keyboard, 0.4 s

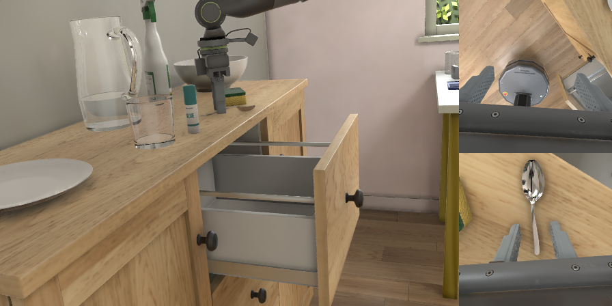R -41 200 1070, 0 100 0, 17 -1 -99, 40. L -58 -35 455, 0 100 0, -37 0 93, 110. Camera 462, -3 28 96, 100 9 0

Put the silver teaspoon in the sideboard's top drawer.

R> d1 f6 w1 x40
